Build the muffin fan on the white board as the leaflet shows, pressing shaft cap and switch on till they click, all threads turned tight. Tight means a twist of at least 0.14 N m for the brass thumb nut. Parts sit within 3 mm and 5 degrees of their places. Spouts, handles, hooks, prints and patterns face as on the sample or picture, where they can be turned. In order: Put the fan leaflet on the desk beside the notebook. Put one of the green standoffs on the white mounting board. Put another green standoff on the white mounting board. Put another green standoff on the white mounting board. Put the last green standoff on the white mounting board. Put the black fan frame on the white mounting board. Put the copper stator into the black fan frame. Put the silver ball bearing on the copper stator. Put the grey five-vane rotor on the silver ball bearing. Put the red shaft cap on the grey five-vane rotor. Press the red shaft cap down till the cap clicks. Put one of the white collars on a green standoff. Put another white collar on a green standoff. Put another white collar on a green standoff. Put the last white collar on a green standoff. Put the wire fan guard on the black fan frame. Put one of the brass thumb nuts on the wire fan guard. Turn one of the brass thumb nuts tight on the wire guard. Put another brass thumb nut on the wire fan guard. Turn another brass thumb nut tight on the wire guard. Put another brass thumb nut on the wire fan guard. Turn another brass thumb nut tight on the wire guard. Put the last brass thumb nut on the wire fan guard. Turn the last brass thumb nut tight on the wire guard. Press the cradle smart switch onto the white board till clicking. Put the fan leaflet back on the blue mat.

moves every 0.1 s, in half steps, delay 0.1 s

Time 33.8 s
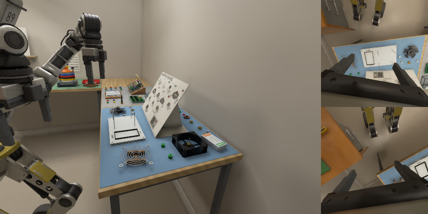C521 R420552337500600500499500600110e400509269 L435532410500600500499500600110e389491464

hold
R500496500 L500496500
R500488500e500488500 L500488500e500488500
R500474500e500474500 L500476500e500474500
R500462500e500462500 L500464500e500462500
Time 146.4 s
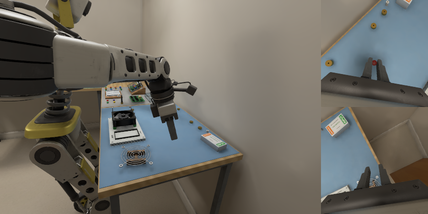C521 R516563357529596503510500400025e463502295 L520583468535589471433502425013e443509517

L400476449501534504500
L400478449501534502500
L401480447499532503500
L401482447497534503500
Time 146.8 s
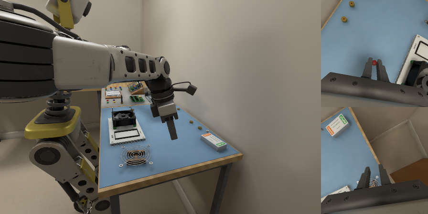C521 R516563357529596503510500400025e463502295 L498578457526590464417501444013e437504524

L401482447496534501500e481486512
L401484447496534500500
L400484449496534500500
L400486449496534500500
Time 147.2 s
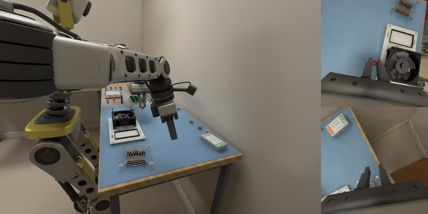C521 R516563357529596503510500400025e463502295 L477575446515589457406499465013e432501527

L405490450495532498500
L418496457495526498500e501502497
L437502467496520500500
L464508480496512501500
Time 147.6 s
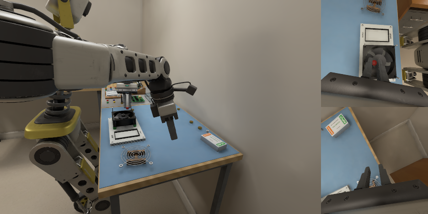C521 R516563357529596503510500400025e463502295 L458573437507587451401500486013e430502528

L484516491498506501500
L497514497
L500510500
L501506502
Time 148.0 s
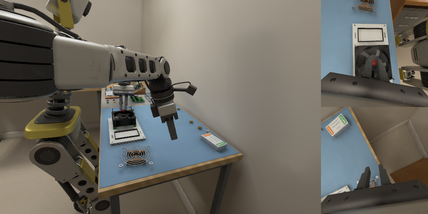C521 R516563357529596503510500400025e463502295 L455576435505587450400500490013e431504528

L501506502
hold
L500502500
hold
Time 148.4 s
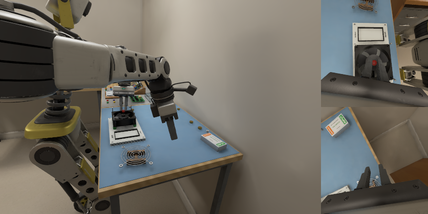C521 R516563357529596503510500400025e463502295 L455576436505587450400500490013e431504528

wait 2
L499508498
L499516496
L499520498
L500518500
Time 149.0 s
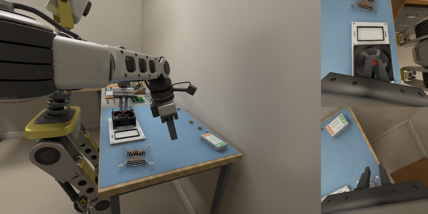C521 R516563357529596503510500400025e463502295 L454579435505587450400500490013e432506527

hold
hold
hold
L500504500500500500510
hold
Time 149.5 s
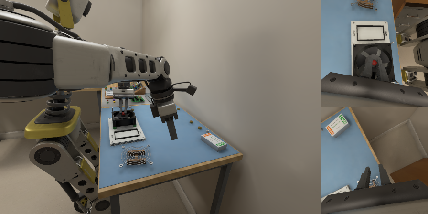C521 R516563357529596503510500400025e463502295 L454580435505586450400500490019e432507527

hold
hold
L500494500
L500484500
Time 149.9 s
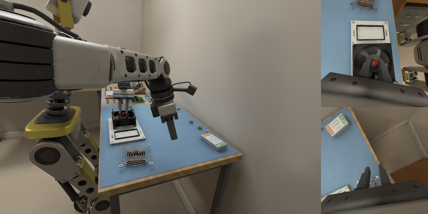C521 R516563357529596503510500400025e463502295 L454580435505586450400500490023e432508527

L500480500
L500482496
L501488493
hold
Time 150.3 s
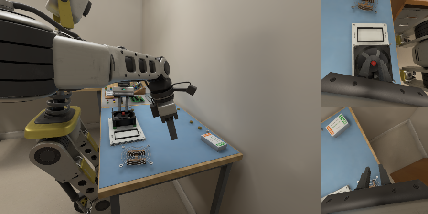C521 R516563357529596503510500400025e463502295 L455577434505586450400500490023e432506527

hold
L500500500500500500477
hold
hold
hold
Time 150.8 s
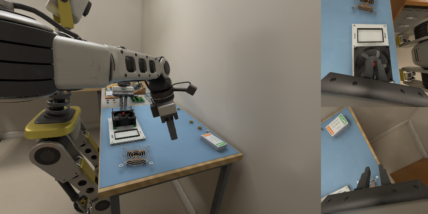C521 R516563357529596503510500400025e463502295 L455576434505586450400500490000e432505527

hold
L500508500
L499516498
L499518498
L499518496e509504494
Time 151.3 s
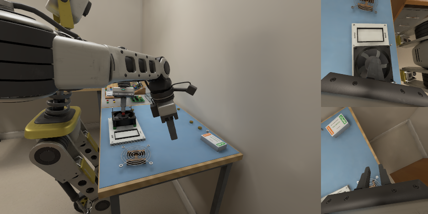C521 R516563357529596503510500400025e463502295 L455578434505586450400500490000e432507527

L500522496501500502500e510508494
L500526496e510512494
Le510514492
hold
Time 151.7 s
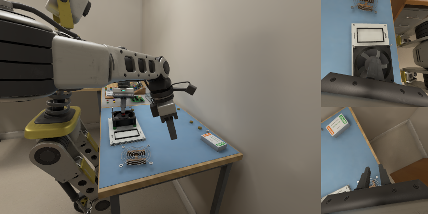C521 R516563357529596503510500400025e463502295 L455578434505586449400501491000e433506526

hold
hold
L500514500
L499502503
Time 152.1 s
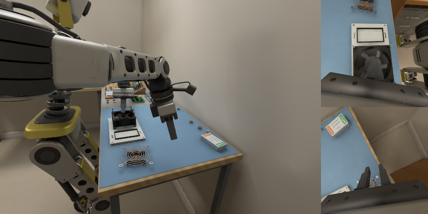C521 R516563357529596503510500400025e463502295 L455578434505586449400501491000e433506526

L500484504
L499466509503498501529
L501454525510496503500
L505454545517492506500
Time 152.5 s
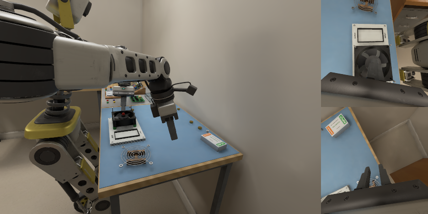C521 R516563357529596503510500400025e463502295 L455575435505587450401500490000e432504527

L507470566525488507500
L508494579527486509500
L505514584530486510500e483476505
L508526585532486509500
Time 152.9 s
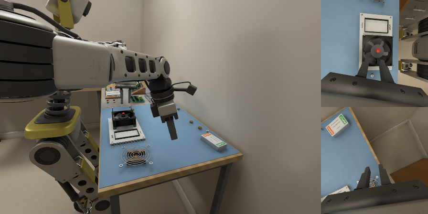C521 R516563357529596503510500400025e463502295 L456569448504594465402497482029e427496530

L508538585533484508500
L507548583533484506500
L506556575527486504500
L505560561522490502500
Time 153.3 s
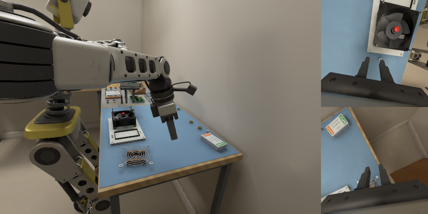C521 R516563357529596503510500400025e463502295 L458576466501599488405497470029e425494530

L504550537515494500500
L502534516507496501500e513508495
L500520504503498501500
L500510500
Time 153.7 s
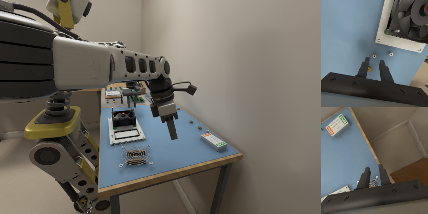C521 R516563357529596503510500400025e463502295 L459587474500600500407500465029e427498530

L499504498
hold
hold
L501512497
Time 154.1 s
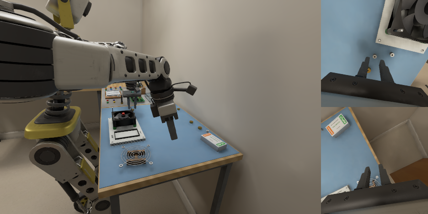C521 R516563357529596503510500400025e463502295 L459588475500600500407500464029e428498529

L501524497
L499536498e504530500
L499540498e500542500
L500536500e498538501
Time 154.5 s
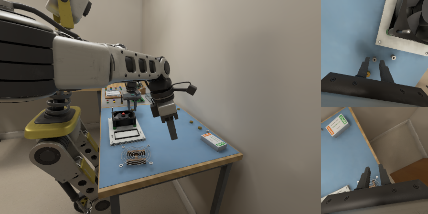C521 R516563357529596503510500400025e463502295 L459594474500600500407500464029e429501529

L503524501e502518499
L500510500e502504499
hold
hold
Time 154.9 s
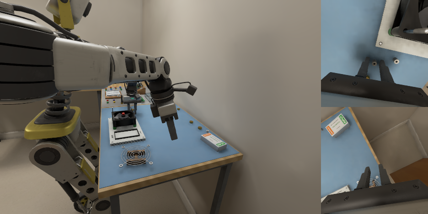C521 R516563357529596503510500400025e463503295 L459598474500600500407500464029e429506529

L500500500500500500471
hold
hold
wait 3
L501484497
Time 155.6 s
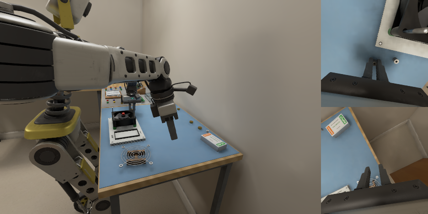C521 R516563357529596503510500400025e463503295 L459598474500600500407500464011e429506529

L502466495
L504444483
L505428470
L507420454
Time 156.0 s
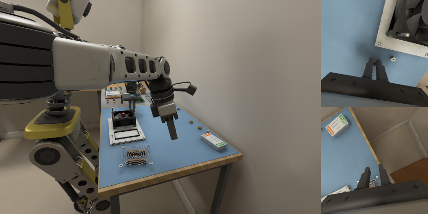C521 R516563357529596503510500400025e463503295 L459589471500600500407500464011e430501528

L511420446
L511428442e539458469
L509440442
L509458451
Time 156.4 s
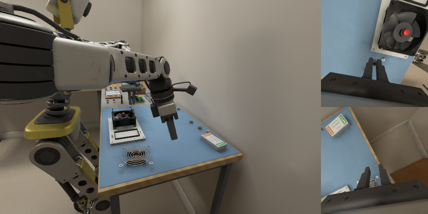C521 R516563357529596503510500400025e463502295 L461575461500600500407500464011e435495524

L507476463
L504498479
L503512492
L502516499
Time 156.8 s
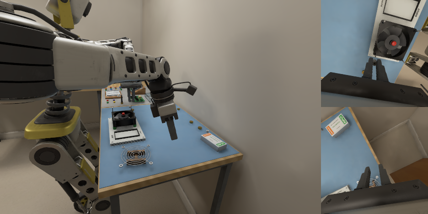C521 R516563357529596503510500400025e463502295 L462569453500600500407500464011e441492519

L500512500
hold
L500504500
L501504502
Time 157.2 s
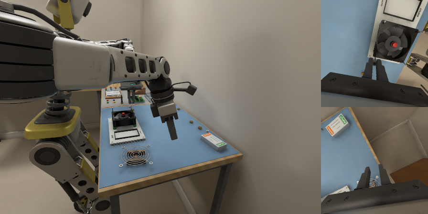C521 R516563357529596503510500400025e463502295 L462571453500600500407500464011e442493518

hold
L500502500
hold
hold
hold
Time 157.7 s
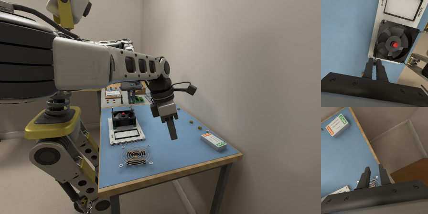C521 R516563357529596503510500400025e463502295 L462572453500600500407500464011e442494518

L497506499
L496512495
L497518497
L499522498
L500528500
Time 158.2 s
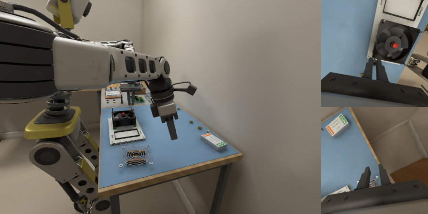C521 R516563357529596503510500400025e463502295 L462575453500600500407500464011e443496518

L500532500
L500530500
L500522500
L500512500
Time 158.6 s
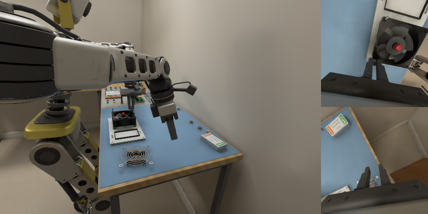C521 R516563357529596503510500400025e463502295 L462580453500600500407500464011e444499517

hold
hold
L500500500500500500511
hold
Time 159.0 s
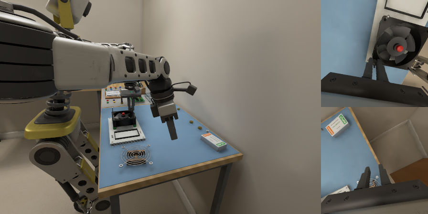C521 R516563357529596503510500400025e463502295 L462582453500600500407500464011e444500517

hold
hold
L500492500
L500478500
L499460503500500500507e491472506
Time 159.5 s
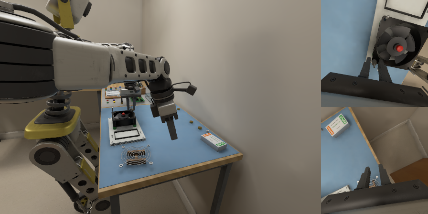C521 R516563357529596503510500400025e463502295 L462581453500600500407500464022e444499517

L494446507501498502500e486462508
L484452513503492503500e483466511
L471476524508484503500e483480511
L460508535511480506500
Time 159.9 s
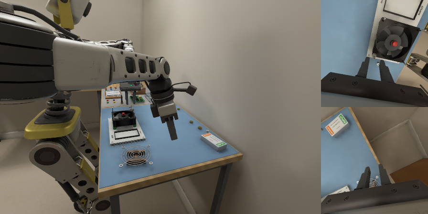C521 R516563357529596503510500400025e463503295 L460572454499600501407499462029e441493519

L452542543512476508500
L454560540512476508500
L461562533510480504500
L473550524508486503500
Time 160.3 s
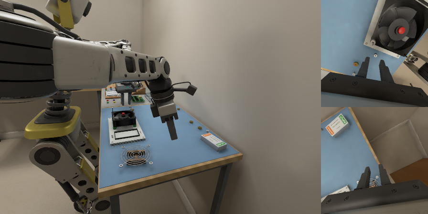C521 R516563357529596503510500400025e463502295 L451578462494599509415499447029e438496522

L484536513
L493524505503498501500
L500514500
L502506499
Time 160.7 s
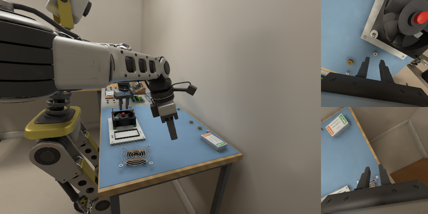C521 R516563357529596503510500400025e463502295 L447587466491599512419500442029e438501523

hold
hold
L499510498
L501524497
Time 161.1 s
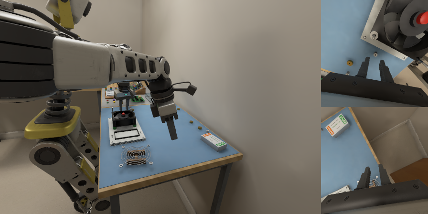C521 R516563357529596503510500400025e463502295 L448588466491599512419500442029e438502522

L501536497
L501542497e512520491
L499536498
L502524499
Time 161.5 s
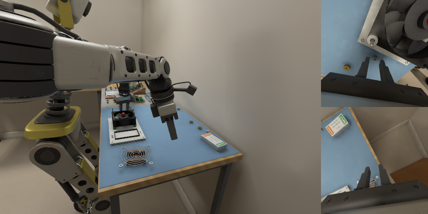C521 R516563357529596503510500400025e463502295 L448595465491599512419500442029e440506521

L500510500
hold
hold
L500500500500500500471
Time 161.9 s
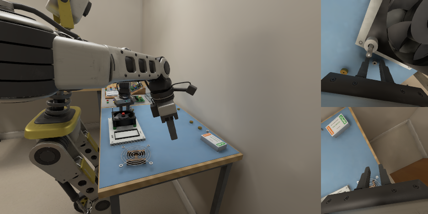C521 R516563357529596503510500400025e463502295 L448598465491599512419500442029e441508520

hold
hold
hold
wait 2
L500480500
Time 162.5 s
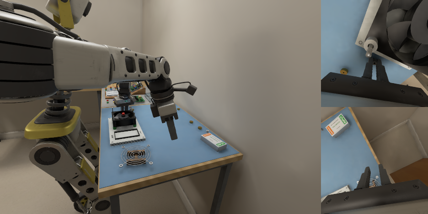C521 R516563357529596503510500400025e463502295 L448598465491599512419500442011e441508520

L503458497
L510430487
L517412474
L529410458
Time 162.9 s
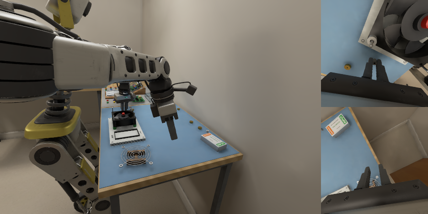C521 R516563357529596503510500400025e463502295 L449589464492599512419500442011e440503521

L540420443e539454457
L549434429e551462439
L554448420e553474434
L558464414e554490425
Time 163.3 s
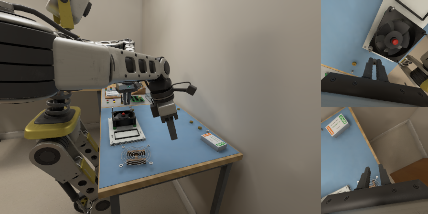C521 R516563357529596503510500400025e463502295 L456572452491599512419500442011e448493512

L558478414e550496420
L553494423
L544506437
L526516462
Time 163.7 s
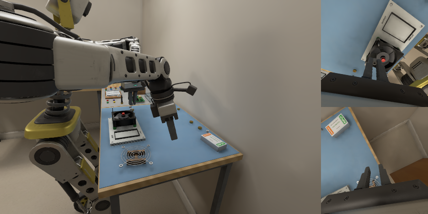C521 R516563357529596503510500400025e463502295 L468567434491599513419500442011e458492495

L511520485
L504518499
L500512500
L500506500
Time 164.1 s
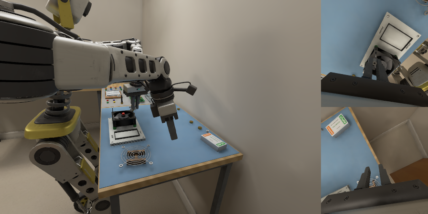C521 R516563357529596503510500400025e463502295 L471570429491599512419500442011e461495490

L500504500
L500504500
L500504500
hold
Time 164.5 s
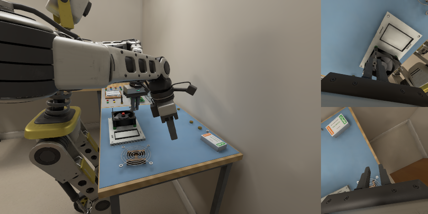C521 R516563357529596503510500400025e463502295 L471571429491599512419500442011e461495490

hold
hold
L499506498
L499512496
L499518496
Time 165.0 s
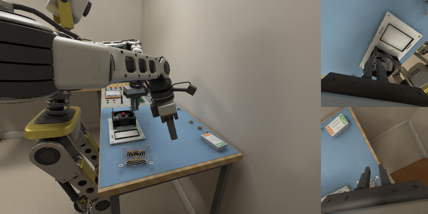C521 R516563357529596503510500400025e463502295 L471572429491599512419500442011e461496489

L499520498
L498528501
L498534501
L500530500
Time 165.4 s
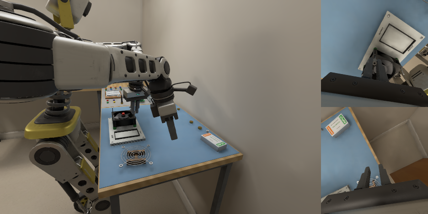C521 R516563357529596503510500400025e463502295 L471577429491599512419500442011e461498489

L500522500
L500512500
hold
hold
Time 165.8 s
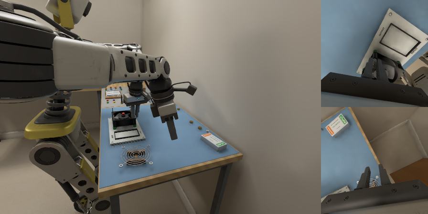C521 R516563357529596503510500400025e463502295 L471581429491599512419500442011e462501488

R512500514501496497504 L500500500500500500511
R527500535503492497500 L500498500
R545506559504486494500 L500486500
R559516578505482491500 L501474502
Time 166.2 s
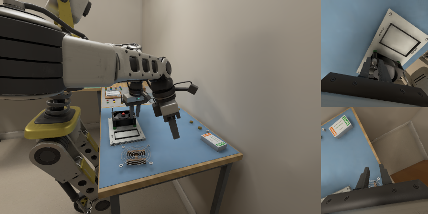C521 R519563361530595504513501401029e466501296 L471581429491599512419500442022e462501488

R567522587505482491500e574482561 L497472519499494498500
R568524589507482491500 L492476540499490496500
R569522591506480489500 L487476570499484496500
R569524591506480489500 L483476593499478496500e449468589
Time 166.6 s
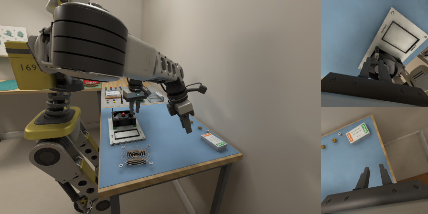C521 R533567378535593512526503403029e482499309 L470576433492599512421501439022e460498493

R569526591506480487500 L481478604499474496500
R568528589506482487500 L479480605498474494500
R567530587506482487500 L478480606498474494500
R567528587506482487500 L478480608499474496500
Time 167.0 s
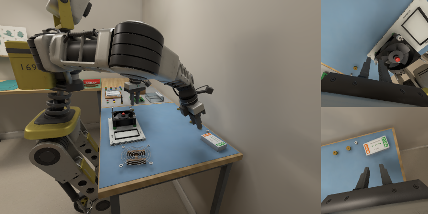C521 R548573397540589521539504408029e494501325 L467571454494599508433502426022e447492513

R567530587505482485500 L478482608499474496500
R567532587503482486500e525528589 L480484607499474496500e393494566
R562532581504484488500e517530590 L480484607497474497500e391498552
R557530572504486488500 L480484607497474497500
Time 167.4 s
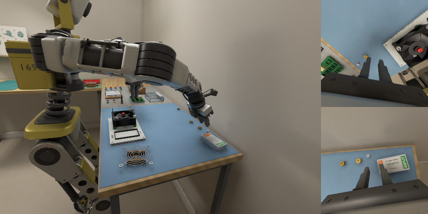C521 R562580415545585529552502414029e501507343 L463567477496600506449503414022e425491530

R541528548503490490500 L478486608499474496500
R524522529501494493500 L481488609499474496500
R513514510 L480488607497474497500
R503510503 L479490605497474497500
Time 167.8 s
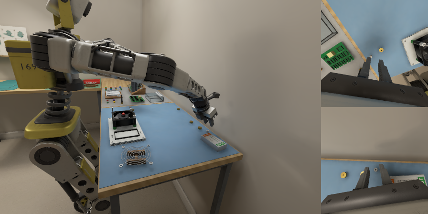C521 R571585427548581534558500419029e502513357 L459564500498600502466502406022e401494538

L484496590499478498500
L487500570499484498500
L492504544499490498500
L496506523500494500500
